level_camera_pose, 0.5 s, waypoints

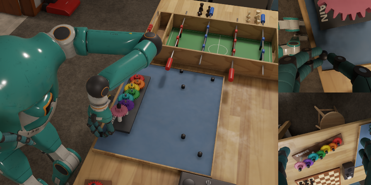R -331 701 455, 26 96 11, 36 -20 91, 126, tips 0 -75 146, 12 74 147, -12 74 147. L -135 904 722, -3 100 1, 87 3 -50, 7, tips 0 13 145, 12 -13 147, -12 -10 147. Base. Camera 952, 0 70 72, 100 0 0
R417675364526596511536480591126t500500500i500500500m500500500 L466726431497600501587503450007t500500500i500500500m500500500 B500500500

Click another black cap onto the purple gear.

L479701446497600502589504454000t500498499i500502500m500502499
